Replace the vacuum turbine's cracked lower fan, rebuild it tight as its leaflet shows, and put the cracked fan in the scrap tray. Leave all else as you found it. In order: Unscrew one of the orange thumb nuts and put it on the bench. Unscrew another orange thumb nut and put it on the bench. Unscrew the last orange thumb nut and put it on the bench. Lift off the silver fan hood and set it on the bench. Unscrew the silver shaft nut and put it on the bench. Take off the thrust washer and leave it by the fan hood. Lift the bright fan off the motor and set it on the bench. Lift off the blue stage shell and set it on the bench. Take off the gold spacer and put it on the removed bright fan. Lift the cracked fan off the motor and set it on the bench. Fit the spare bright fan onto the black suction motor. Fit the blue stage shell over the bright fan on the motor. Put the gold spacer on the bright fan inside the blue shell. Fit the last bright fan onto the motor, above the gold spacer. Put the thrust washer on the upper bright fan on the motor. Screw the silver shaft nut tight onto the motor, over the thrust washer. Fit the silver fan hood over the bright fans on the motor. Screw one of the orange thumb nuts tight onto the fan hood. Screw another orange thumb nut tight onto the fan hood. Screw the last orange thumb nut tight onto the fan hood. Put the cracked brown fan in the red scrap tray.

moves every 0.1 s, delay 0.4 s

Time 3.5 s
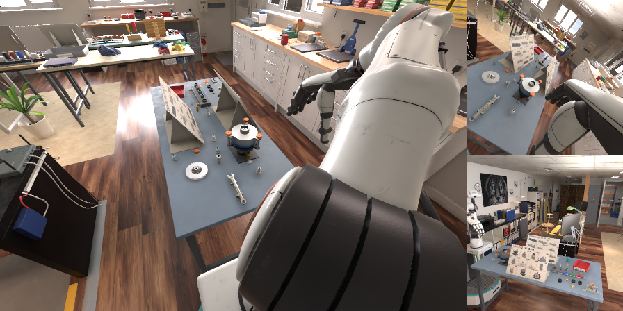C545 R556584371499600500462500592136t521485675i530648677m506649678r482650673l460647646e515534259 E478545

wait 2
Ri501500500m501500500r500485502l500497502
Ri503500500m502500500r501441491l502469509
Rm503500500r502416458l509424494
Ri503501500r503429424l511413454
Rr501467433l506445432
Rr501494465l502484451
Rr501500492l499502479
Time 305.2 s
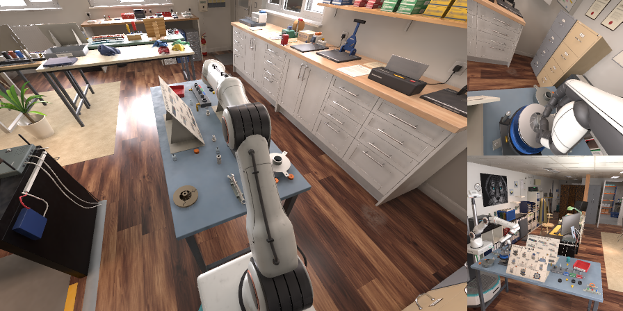C545 R511633427501600501587500451000t526552655i526579658m510564590r486561580l469559573e506567340 E478545

hold
R499501499500500500500t499505498i501493496
Rt500501499i500498499
Rt501499500i500501500
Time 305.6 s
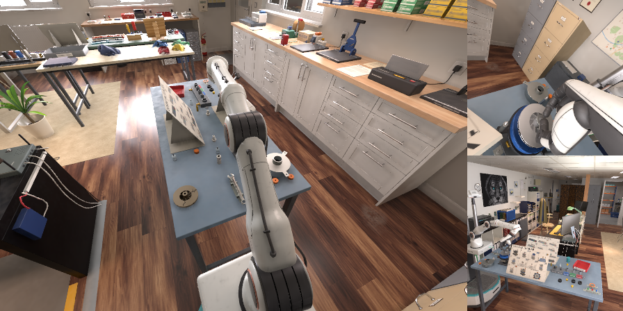C545 R510633427501600500576500435000t526552655i526579657m510564589r486561580l469559573e506573344 E478545

Rt501498500i500502500
Rt501497500i500502500
Rt500497500i500503500
Rt500497500i500504500
hold
Rt499499500i499503500m500498506r500499502l500499502
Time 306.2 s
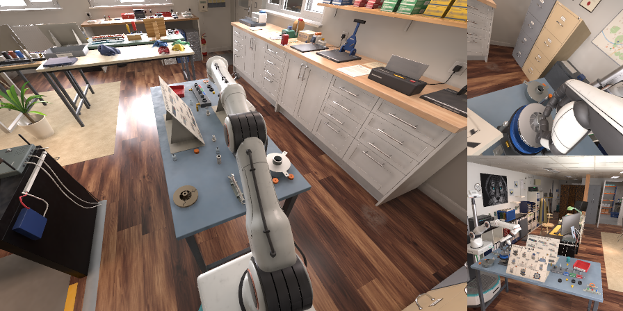C545 R510634427501600500576499435001t526551655i526581657m510564589r486561580l469559573e506573344 E478545

Rt499500500i499501500m500497510r500497509l501497508
Rm499498512r500499507l500499506
Rm499500509r500499504l500499503
R501498498500498500500m500500503r500500503l500500502
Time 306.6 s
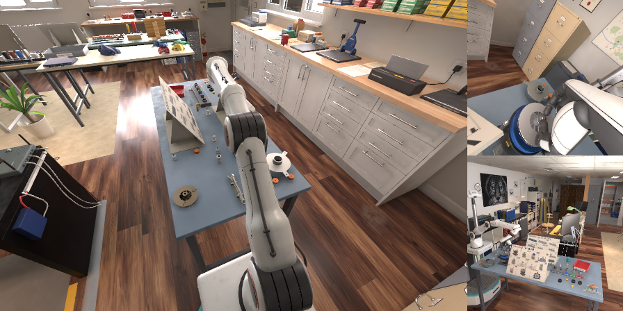C545 R510634427501600500576499435005t526548655i526585657m510564590r486561580l469559573e506574344 E478545

R501498498500490500500m500500503l501500503
R501499499500482500500m500500503r500500503l501500502
R500499499500479500500r500500503l500500502
R500498499501478500500m500501502r500500503l500500502
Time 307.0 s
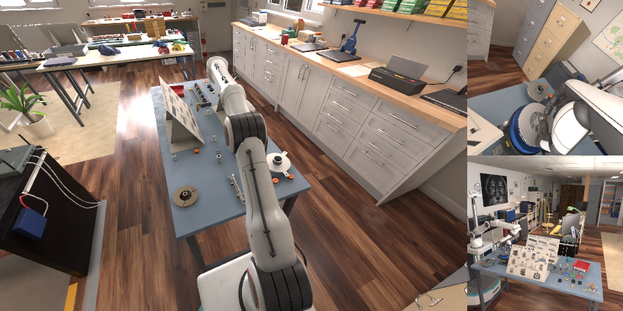C545 R510634427501600500577499436004t525548655i525586657m509561602r486559587l469557579e506573344 E478545

R501498499501475500500
R501498499501469500500r500499502l501499502
R501498499501463500500
R501497498501460500500
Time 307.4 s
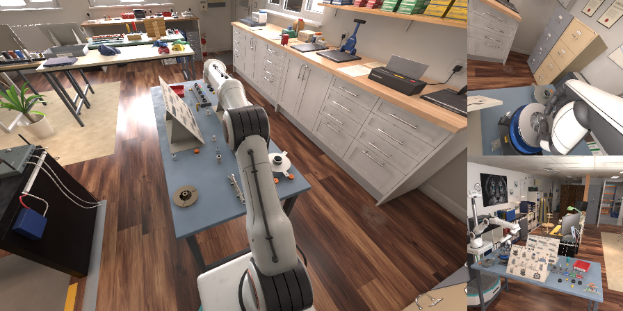C545 R511634426500600499592499462004t525548655i525586657m509561605r486558592l469557582e506563336 E478545

R502497499501458500500
R502498500501456500500
R502498500501455500500
R501498499501456500500
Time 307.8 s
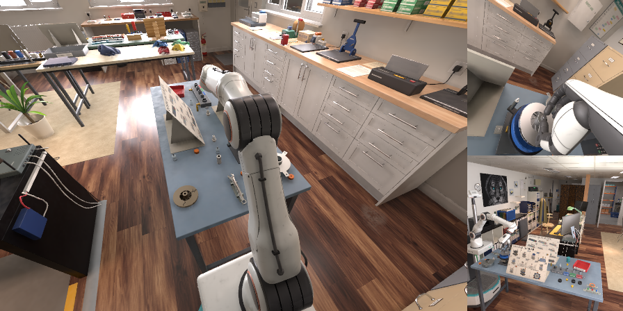C545 R511634427500600499599500514004t525548655i525586657m509562605r486557594l470556584e509549321 E478545

R502497499502461501500
R502497500502466501500
R502498500501468501500
R501498500501472501500
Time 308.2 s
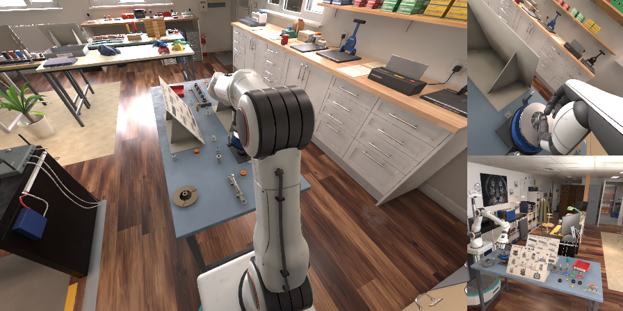C545 R512634427501600498569500573004t525548655i525586657m509562605r486557594l470556584e516539305 E478545

R502498500502477501500
R502499500501480501500
R502499500501480501500
R501498501501480501500
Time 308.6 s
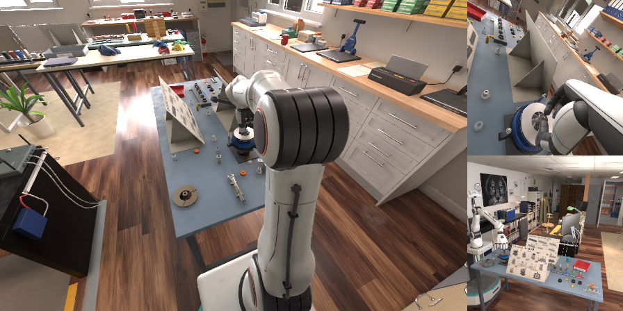C545 R512634428501600499527501596004t525548655i525586657m509562605r486557594l470556584e520536298 E478545

R501498500500480501500
R501499500500480501500
R501499500500479501500
R501499500500479501500
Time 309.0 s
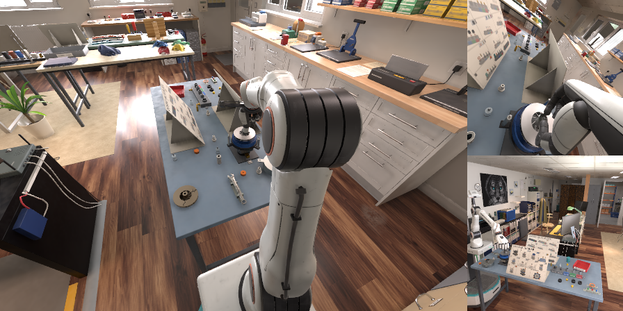C545 R512634428500600500496500600004t525548655i525586657m509562605r486557594l470556584e523536298 E478545

R501499501500479501500
R500500500500476501500
R500500500500472501500
R500499501500470501500
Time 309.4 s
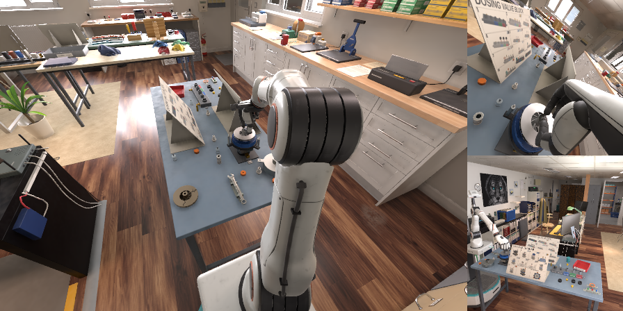C545 R512634428501600500466500594004t525548655i525586657m509562605r486557594l470556584e525537301 E478545

R499499501499466501500
R499500500499462501500
R499500500499459501500
R499500499498458501500
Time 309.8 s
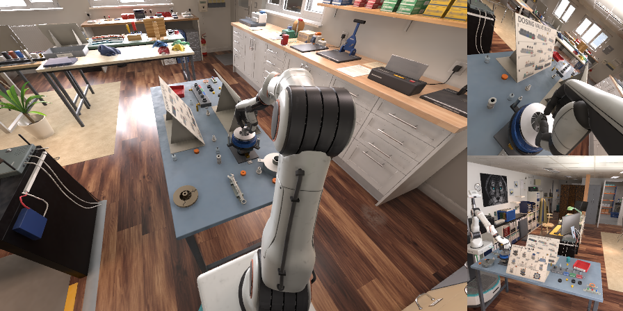C545 R511634429501600501431500572004t525548655i525586657m509562605r486557594l470556584e528541309 E478545

R499500499498458500500
R498501499498461500500
R498500498497466500500
R498500498497467500500
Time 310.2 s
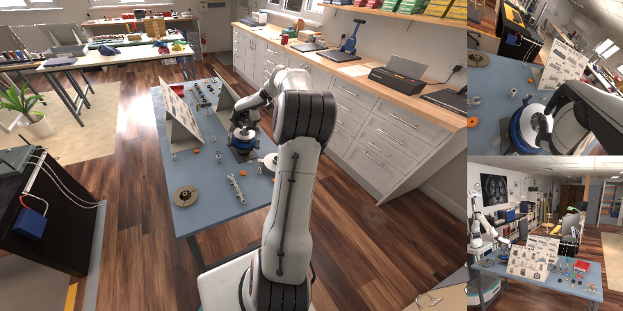C545 R511634429500600502402500520004t525548655i525586657m509562605r486557594l470556584e531551326 E478545

R498500499498476500500
hold
R499500498498498499500
hold
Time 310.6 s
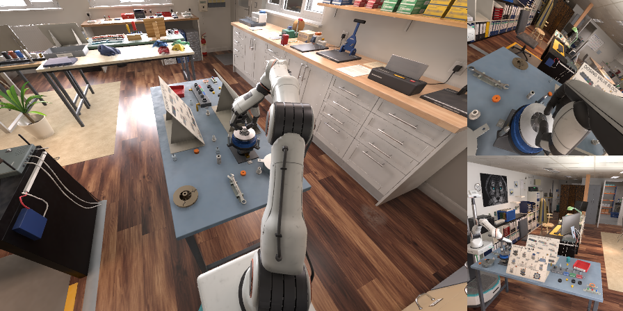C545 R510634429499600502406500465004t525548655i525586657m509562605r486557594l470556584e531567342 E478545

R499500498499500500500i500499500
Rt500505500i501494500
hold
Rt499500500i501494500
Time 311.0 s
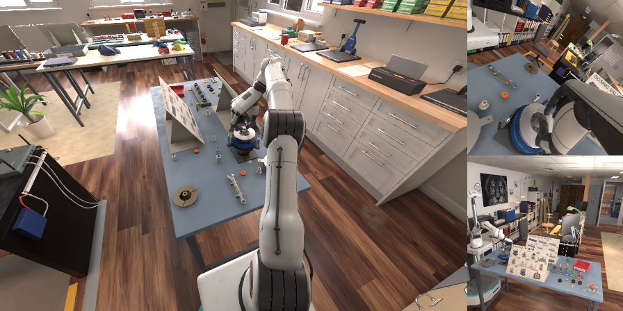C545 R510634429500600500410500457004t525548655i525586657m509562605r486557594l470556584e530572345 E478545

Rt500498499i501494499
Ri500494499
R500499499t501503499i500498499
Rt500506498i500499498m500500497r500500497l500500498
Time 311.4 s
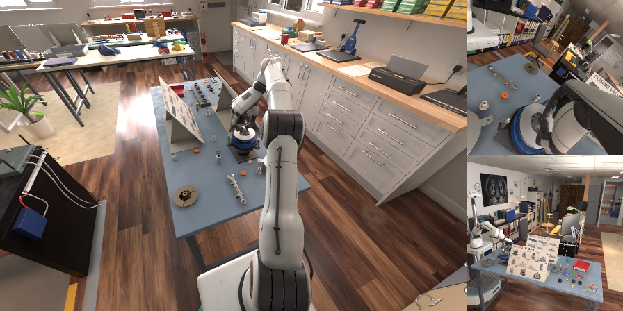C545 R510634429499600500410499457000t524550655i526580657m509562605r486557594l470556584e530572345 E478545

Rt501507498i501497498m500500495r500500496l501500496
R501499499500508500500r500500496
R501499499500522500500m500500496r500501496l501501497
R502500499501531500500t500504499m500500497l500501498
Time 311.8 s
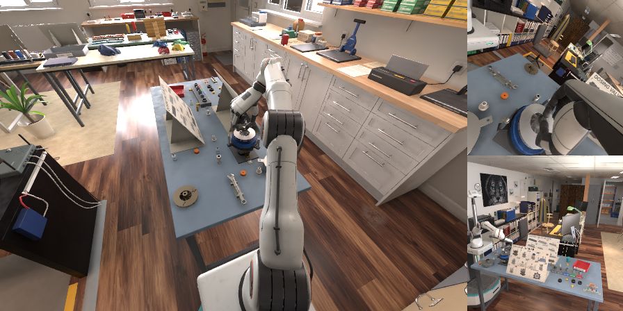C545 R510634429500600500410499457000t525550654i526578657m509562605r486557593l470556584e530572345 E478545

R502500499501535500500t501505499m500500497r499501497l500501498
R502499499502538501500i501495498m500500497r499501497l500501498
R503499498502541501500
R503499498502542500500m500501498r500501498l500500498
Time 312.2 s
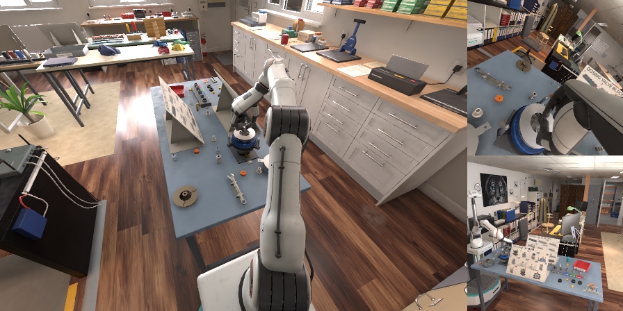C545 R510634429500600499401500484000t524551654i526579657m509562599r486558588l470557579e531563338 E478545

R502500497502542500500
R502499497503539500500t501505498i500493496m500501498r500501498
R501499496503534500500
R501499497502531499500t501506498i501492496m500500498r500501498l501501498
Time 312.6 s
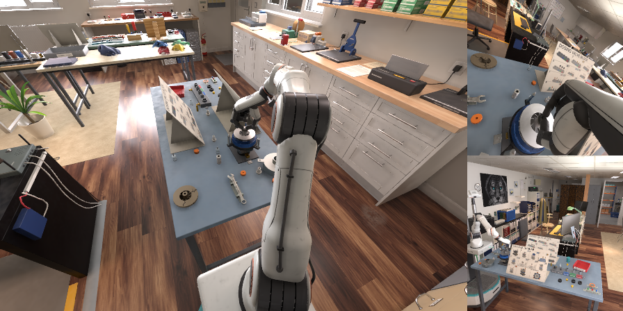C545 R511634429500600498410501543000t524551655i527579657m509562596r486559585l469558577e531548321 E478545

R501499497502529499500
R501499497502525499500t502507497i502491495m500500497r500501497l500501498
R501499497501522499500
R500499497501520499500m500501497r500501497l500501498
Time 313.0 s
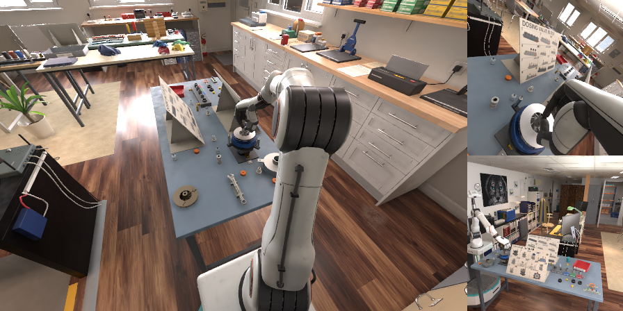C545 R512634429499600499445500583000t524552655i526579657m509563594r486560583l469557576e527540307 E478545

R500499496501520499500
R499499496500520499500
R499499497500520500500
R499499497501520500500
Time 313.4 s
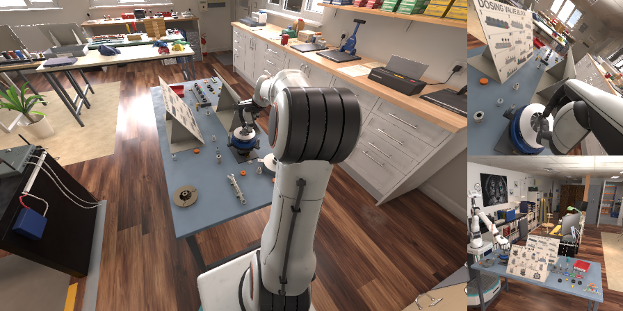C545 R512634429499600500477500597000t524552655i526579658m509563591r486561581l469559573e524537300 E478545

R499499497501519499500
R499499497500520499500
R498499496500522499500
R498499496500526499500
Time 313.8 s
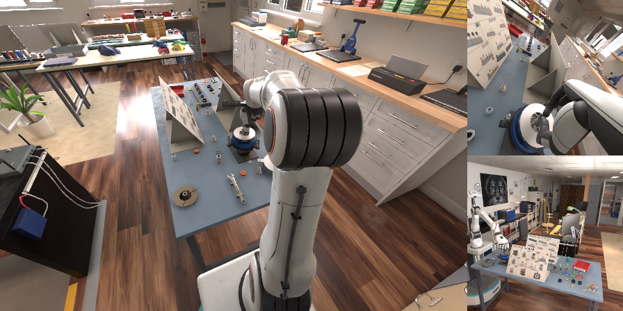C545 R512634428499600500508500600000t524552655i526580658m509564590r486561580l469559572e522536297 E478545

R498499497500530499500
R498499497500533499500i502489494m500500499
R497500497500538499500
R497500497500542500500
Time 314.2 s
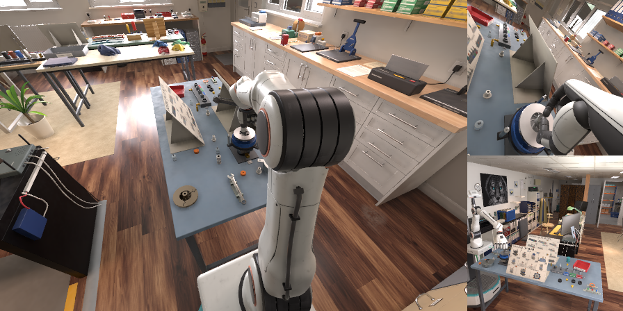C545 R512634428499600500541500591000t525553654i526580658m509564590r486561580l469559572e519537298 E478545

R497500497499544500500
R497500497499545499500
R496500498499543499500
R496500498499542500500
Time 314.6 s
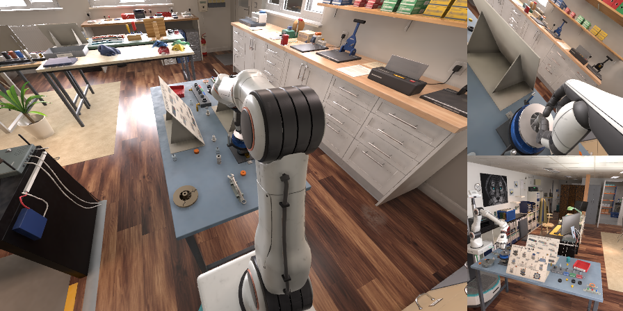C545 R512634427499600501584500555000t525553655i526580658m509564589r486561580l469559572e514541308 E478545

R497501498499540501500
R497501498499533500500
R497501499499526500500
R498501499499523501500
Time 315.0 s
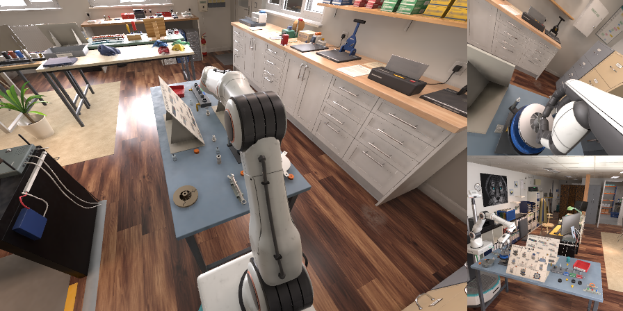C545 R511634427501600501600499491000t525552655i526580658m509564589r486561580l469559572e507553326 E478545

R498501498499523501500
R498501498499519501500
R498501499499510501500
hold
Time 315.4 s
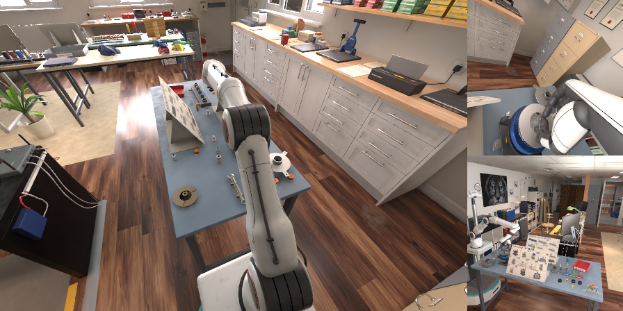C545 R511634427501600501586500449000t526552655i526579657m509564589r486561580l469559572e506566339 E478545

hold
Rt499506498i501491495
Rt500502499i501496498
Rt500499500i500501500
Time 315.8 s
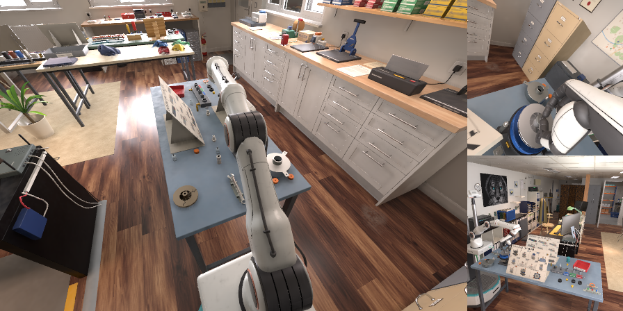C545 R510634427501600500576499435000t526552655i526579657m509564589r486561580l469559572e506574344 E478545

hold
Rt500497500i500502500
Rt500497500i500503500
Rt500496500i499504500
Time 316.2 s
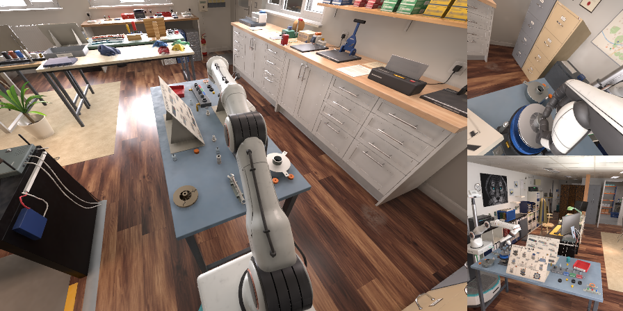C545 R510634427500600500576499435000t525552655i526579657m509564589r486561580l469559572e506574344 E478545

Rt500499500i499504500
Ri499503500m500499503r500499502l500499502
Rm500499508l501497504
Rt499500500m500499508r500497509l501497508
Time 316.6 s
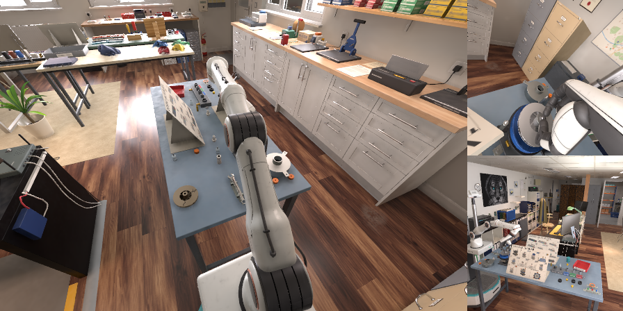C545 R510634427500600499576499435004t525548655i526583657m509564589r486561580l469559572e506574344 E478545

Rt499500500m499500509r500498506l501499505
Rm499499508l500499503
R501499498500492500500m499499507r500500503l500500502
R501499498500483500500l500500502
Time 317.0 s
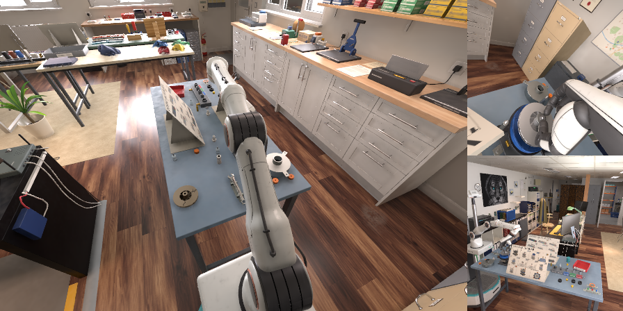C545 R510634427500600499576499435005t525548655i525586657m509563596r486559583l469556577e506574344 E478545

R501498499501478500500i500499499m500500502r500500503l501500502
R500498499501478500500r500500503l501500502
R500498499501474500500m500501501l501500502
R501498499501467500500r500500503l500500502
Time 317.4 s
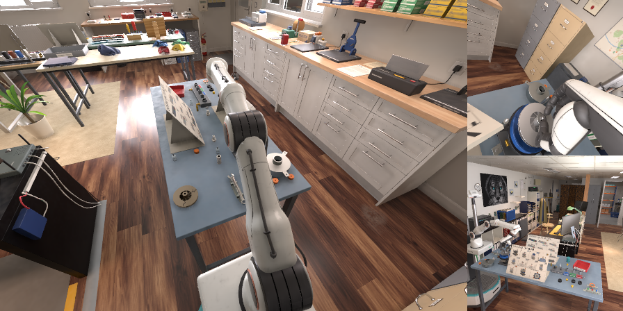C545 R510634426500600499584499445004t525548655i525586657m508561604r486558589l469556581e506569341 E478545

R502497499501463500500r500499502l500500502
R501497499501459500500
R501498500501457500500
R501498500501456500500
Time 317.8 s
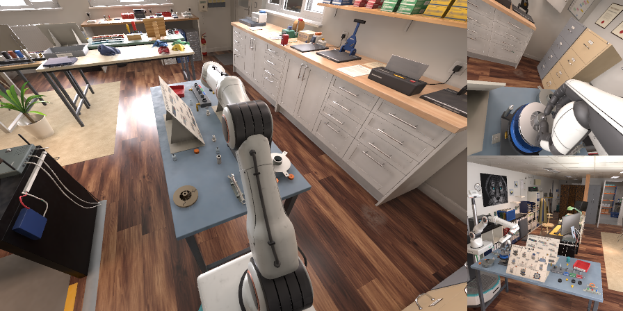C545 R511635426500600499599500483004t525548655i525586657m509562605r486558593l470556583e507556329 E478545

R502497500502455500500
R502497499502456501500
R502497499501457501500
R501498500502462501500
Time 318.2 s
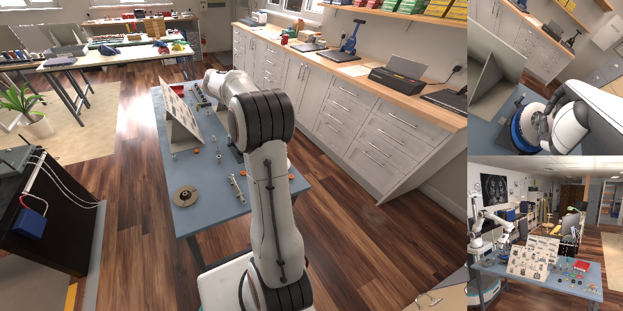C545 R512635427501600498589500546004t525548655i525586656m509562605r486557594l470556585e512543313 E478545

R501498500502470501500
R502498500502476501500
R501498501501478501500
R501498500501480501500
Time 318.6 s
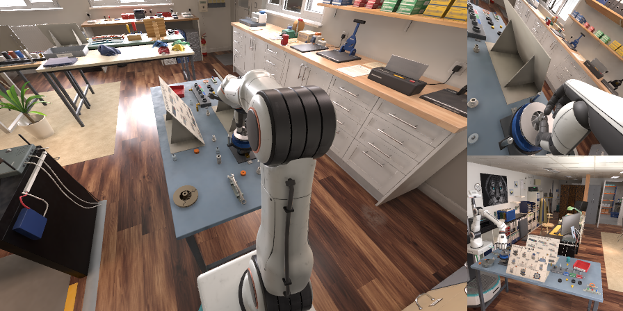C545 R512635427501600499544501590004t525548655i525586656m509562605r486557594l470556585e519537300 E478545

R502497500501488501500
hold
hold
hold
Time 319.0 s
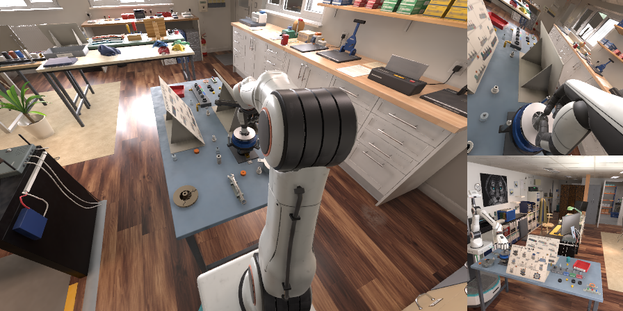C545 R512635428501600500511500599004t525548655i525586656m509562605r486557594l470556585e522536297 E478545

Rt500503500i500497500
Rt500505500i501495500
hold
Rt500504500i501495500
Rt500503500i500495500
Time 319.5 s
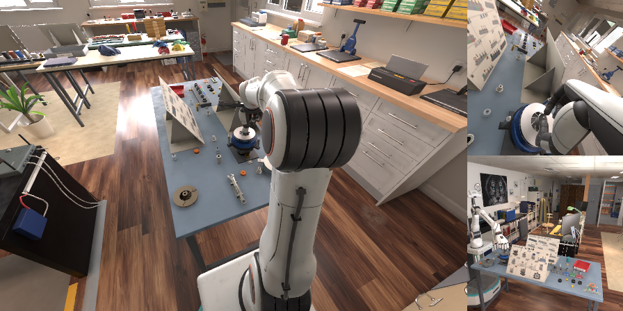C545 R512634428500600500508500600004t525548655i525585657m509562605r486557594l470556585e522536297 E478545

Rt500503500i499500500
R500500499t500503497i500496497m500500499r499500499l501500499
Rt501509494i502490494m500500496r500500496l501500497
Rt502515491i503483491m500500495l501500496
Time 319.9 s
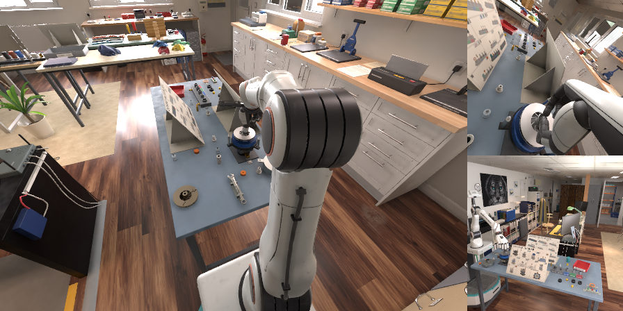C545 R512634428500600500508500600000t524553656i526581658m509562605r486557594l470556585e522536297 E478545

Rt502517491i503483490m500500495r500500496
R500499499500502500500m500500496r500500496l501501496
R500500498500510500500i504482490m500500496r500500496
R500500498500519500500m500500496r500501496l501501497
R499500497500522500500m500500496r500501496l500501497
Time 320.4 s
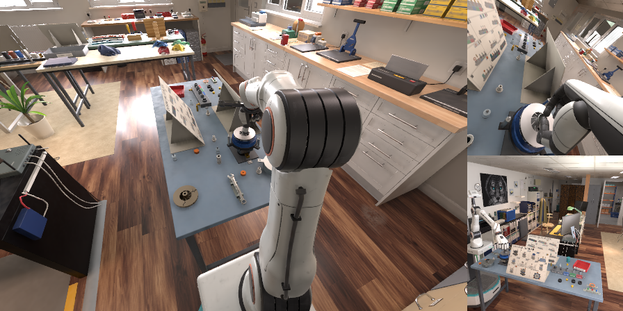C545 R512634428500600500508500600000t524553655i526581657m509562601r486557590l470556581e522536297 E478545

R498500497500524500500m500500496r499501496l500500497
R498500497500531499500t504517490m500500496r499501496l500501497
R498500497500538499500m500501496l500501497
R498500497500542499500
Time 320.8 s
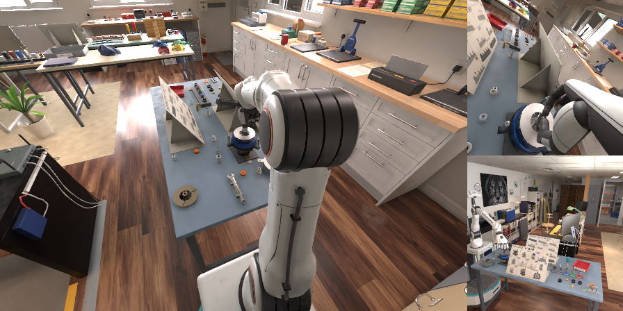C545 R512634428499600500527500596000t524553655i533579657m509562596r486557586l470557577e520536298 E478545

R498500498499543499500m500502498r500502498l500501498
R498500498499543500500
R498500498499540500500
R498500498499525500500t505517490r499502499
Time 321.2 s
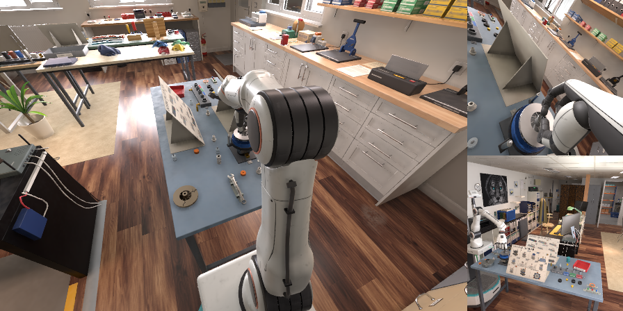C545 R512634427499600501570500571000t524554655i534579657m509563591r486558581l469559574e515539305 E478545

R498500498499509500500
hold
hold
Rt505513493
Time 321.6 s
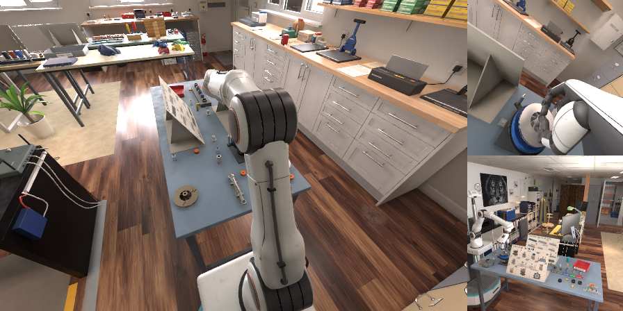C545 R512634427501600501598499518000t524554655i534579657m509564589r486559580l469559572e509548319 E478545

Rt501505498i497495498
Rt500499500i500501500
Rt500498500
R500500497t500497500i501502500
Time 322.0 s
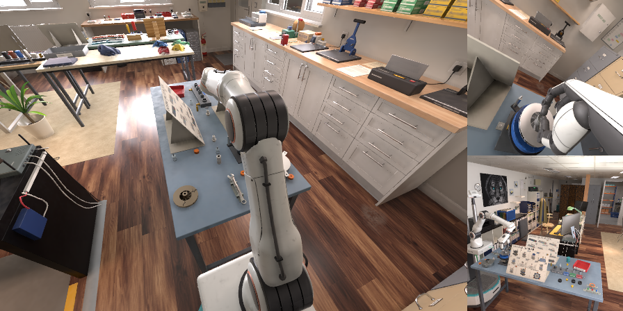C545 R511634427501600501599499515000t524554655i534579657m509564589r485561579l469559572e509548320 E478545

Rt500496500i501502500
Rt500496500i498504500m500499505r500498503l501498503
Ri497504500m500498506r500498505l501498504
Rm500498507r500498506l501498505
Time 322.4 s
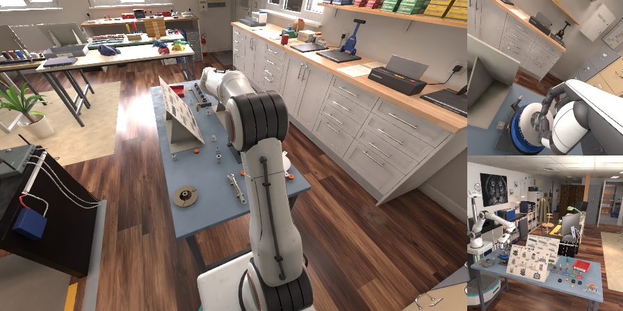C545 R511634427501600500599499515000t524552655i534581657m509564589r485561579l469559572e509548320 E478545

Ri496501500m500499507r500499506l500499505
Rm500499508r500499506l501499505
Ri496499500m500500507r500499507l501499506
R500499500500497500500t501500500r500499504l501498504
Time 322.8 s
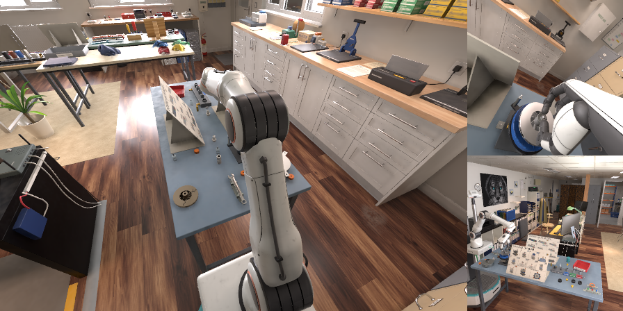C545 R511634426501600500599499515004t524549655i531586657m509562595r486558584l469557576e509548320 E478545

R501499500500482500500i498499499m500500502r500500503l500500503
R502499500500465500500i499500499m500500501l500500502
R503498499500457500500m500500501r500500501
R502498499501454501500i499500500r500500501
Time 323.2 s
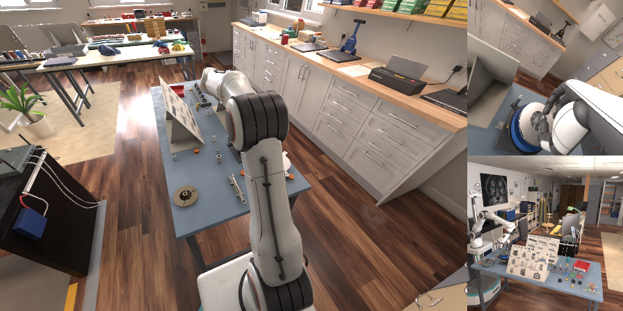C545 R511634427501600500599499517004t524548655i527585657m509562604r486557592l470556583e509548319 E478545

R501498500501456501500
R501497500502464501500
R501498500502472501500
R501498500501474501500
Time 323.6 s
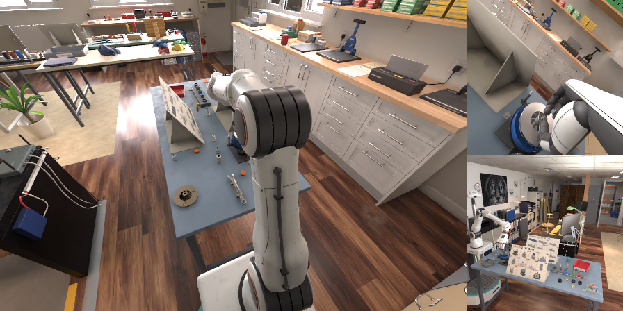C545 R512635427501600499572500570004t525548655i526585656m509562605r486557593l469555585e516540305 E478545

R501498500501475501500
R502498500501483501500
hold
R501498500501499501500
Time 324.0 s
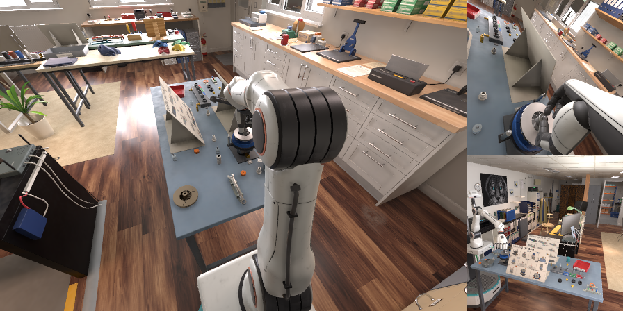C545 R512635427501600499531501595004t525548655i525585657m509562605r486557594l469555585e520537298 E478545

hold
Rt500501500i500499500
R500499499t500505500i501495500
hold
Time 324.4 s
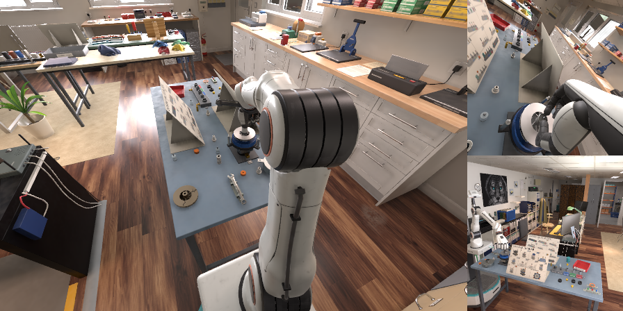C545 R512634428500600500516500599004t525548655i525585657m509562605r486557594l469556585e521536297 E478545

Rt500504500i501495500
Rt500503500i500498500
Rt500503500i499500500
Rt500500499i500498499
Rt501507495i502490495m500500497r500500497l501500497
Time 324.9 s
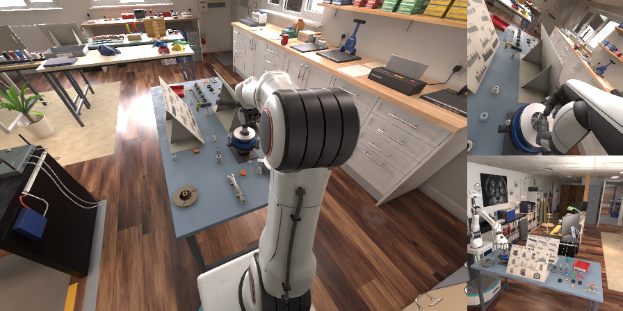C545 R512634428500600500516500599000t525552655i526582657m509562605r486557594l469556585e521536297 E478545

Rt502515491i503483490m500500495r500500496l501501496
Rt503519490i504479488r500500496
Rm500500495r500500496l501501496
R500500498500508500500t503520489m500500496r500500496
R499500498500518500500m500500496r500501496l501501497
R499500497500524500500m500500496r500501496l500501497
